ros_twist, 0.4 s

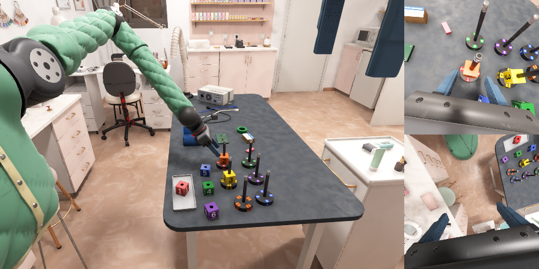R 642 20 606, 0 0 -100, 0 100 0, 110. L 517 655 89, 60 5 -80, 9 -100 1, 62. Camera 509 -240 642, -6 88 -47, 100 6 -1

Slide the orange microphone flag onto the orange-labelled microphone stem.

right_twist: {linear: {x: -0.002, y: -0.005, z: 0.001}, angular: {x: 0.00, y: 0.00, z: 0.00}}
right_gripper: {position: 0.110}
left_twist: {linear: {x: 0.009, y: -0.002, z: -0.011}, angular: {x: 0.00, y: 0.00, z: 0.00}}
left_gripper: {position: 0.062}
